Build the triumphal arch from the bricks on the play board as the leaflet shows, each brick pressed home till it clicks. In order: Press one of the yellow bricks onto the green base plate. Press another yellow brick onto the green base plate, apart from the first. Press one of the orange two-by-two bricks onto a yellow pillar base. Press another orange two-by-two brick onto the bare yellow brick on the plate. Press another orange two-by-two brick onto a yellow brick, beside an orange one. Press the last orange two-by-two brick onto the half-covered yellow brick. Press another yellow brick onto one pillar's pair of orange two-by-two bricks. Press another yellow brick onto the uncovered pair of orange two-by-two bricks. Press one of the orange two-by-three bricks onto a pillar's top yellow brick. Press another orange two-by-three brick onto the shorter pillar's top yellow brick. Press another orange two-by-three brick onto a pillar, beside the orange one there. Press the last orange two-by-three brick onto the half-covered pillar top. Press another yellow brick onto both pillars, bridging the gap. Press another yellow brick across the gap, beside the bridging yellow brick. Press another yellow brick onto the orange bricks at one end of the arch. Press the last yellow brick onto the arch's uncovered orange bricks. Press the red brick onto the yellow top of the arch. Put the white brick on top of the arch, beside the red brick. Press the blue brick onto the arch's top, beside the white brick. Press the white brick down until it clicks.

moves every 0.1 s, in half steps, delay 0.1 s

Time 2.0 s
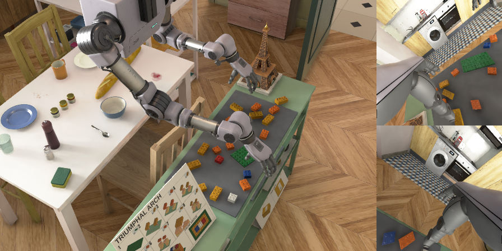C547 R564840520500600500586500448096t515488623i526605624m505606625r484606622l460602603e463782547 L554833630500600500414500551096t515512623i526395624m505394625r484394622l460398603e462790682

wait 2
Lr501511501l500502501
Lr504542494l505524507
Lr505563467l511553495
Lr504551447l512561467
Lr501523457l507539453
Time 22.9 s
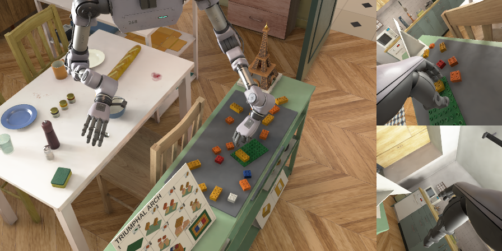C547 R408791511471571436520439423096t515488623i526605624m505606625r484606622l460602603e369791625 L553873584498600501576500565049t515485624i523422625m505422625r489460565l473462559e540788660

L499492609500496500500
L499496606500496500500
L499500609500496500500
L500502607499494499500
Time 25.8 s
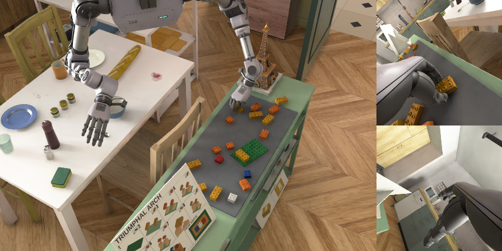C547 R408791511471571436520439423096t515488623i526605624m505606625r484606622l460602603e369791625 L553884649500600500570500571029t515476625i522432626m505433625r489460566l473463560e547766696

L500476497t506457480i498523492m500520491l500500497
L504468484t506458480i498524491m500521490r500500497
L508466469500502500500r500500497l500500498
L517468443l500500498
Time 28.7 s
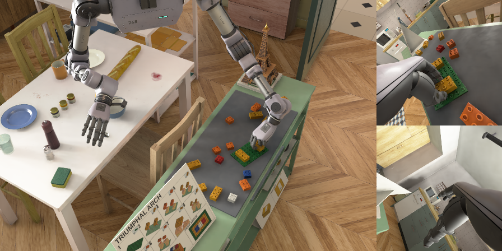C547 R409791511471571436520439423096t515488623i526605624m505606625r484606622l460602603e369791625 L573882582498600500579502561025t515473624i522433625m505433625r488457556l472460551e549785638

L501504501
hold
L501502504
L499504507
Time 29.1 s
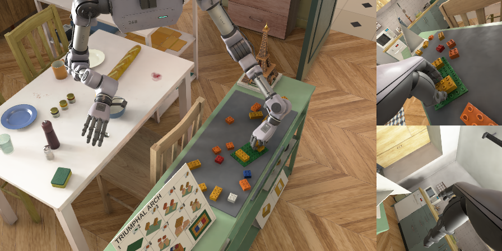C547 R408791511471571436520439423096t515488623i526605624m505606625r484606622l460602603e369791625 L573882582497600500579502561025t516473624i522433625m505433625r488457556l472460551e549785637

L496504504
L496504501
L496504499
L499502499
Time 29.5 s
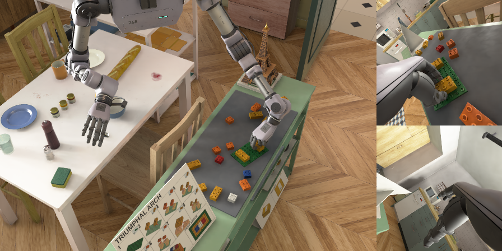C547 R409791511471571436520439423096t515488623i526605624m505606625r484606622l460602603e369791625 L572882582498600500579502561025t515473624i522433625m505433625r488457556l472460551e549785638

L501504499
L500506500
L497510503
L497514506
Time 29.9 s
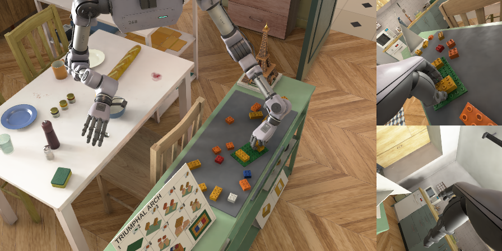C547 R409791511471571436520439423096t515488623i526605624m505606625r484606622l460602603e369791625 L573882582497600501579502561025t516473624i522433625m505433625r488457556l472460551e549785637

L496520507
L494526509
L494526509503500500500
L494524509t505458480
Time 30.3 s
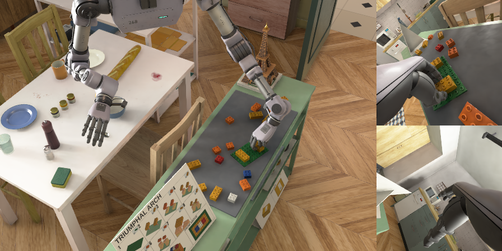C547 R409791511471571436520439423096t515488623i526605624m505606625r484606622l460602603e369791625 L573883582497600500579502561025t516473624i522433625m505433624r488457556l472460551e549785636

hold
hold
hold
L497512506t503467487i499518494m500515495
L499502501500500500500t501488497i499506499m500505499
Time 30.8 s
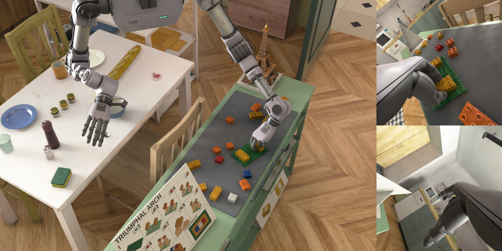C547 R409791511471571436520439423096t515488623i526605624m505606625r484606622l460602603e369791625 L573884582497600501579502561025t516473624i522433625m505433623r488457556l472460551e549785634

L500502500t500501500i500499500m500501500
L500500500m500500499
L500496500m500500499
L501490501t500500499i500499500m500499500
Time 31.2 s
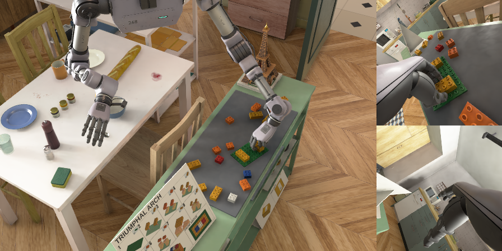C547 R409791511471571436520439423096t515488623i526605624m505606625r484606622l460602603e369792625 L572883582497600500579502561029t516476624i522432625m505432624r488457556l472460551e549785635

L501482501t500502500i500497500m500497500
L500476503t500507500i501493500m500492501r500501503l500501502
L493472513t500510500i501491500m500488501r500502506l500501504
L483470526t500507500m500491501r500503507l500501504
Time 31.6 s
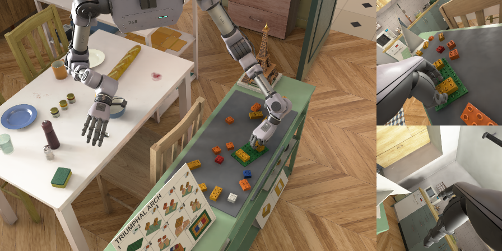C547 R409791511471571436520439423096t515488623i526605624m505606625r484606622l460602603e369791625 L573880582497600501579502561035t516478624i523428626m505428624r488457556l472460551e549785640

L469474545500498500500m500496501r500502506l500501505
L461480560m500501501r500501504l500501504
L451486572499498499500m500502500r500500503l500501504
L448488578
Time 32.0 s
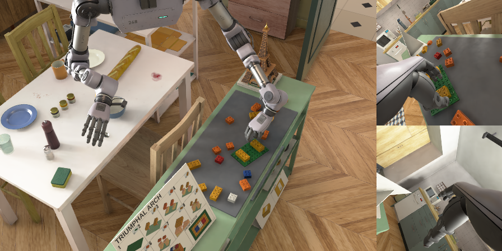C547 R409791511471571436520439423096t515488623i526605624m505606625r484606622l460602603e369791625 L567874591498600501579501562049t516485624i523421626m505420626r489460564l473462557e549784658

L444494582
L446500579500500500500l500500501
L445506581500498500500
L448510581
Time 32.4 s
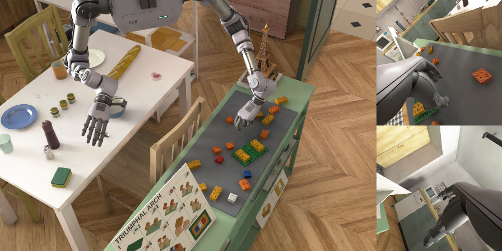C547 R409791511471571436520439423096t515488623i526605624m505606625r484606622l460602603e369791625 L556873607499600500578500562049t516485624i523421626m505422625r489460566l473462559e547778679

L452514574
L458518562499500499500
L469524543
L480528528
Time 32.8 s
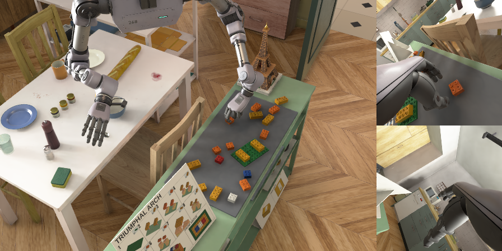C547 R409791511471571436520439423096t515488623i526605624m505606625r484606622l460602603e369791625 L545875623500600500578500563049t516485624i523421626m505422625r489460566l473462560e542773691

L492522514
L499512504
L501506501
hold
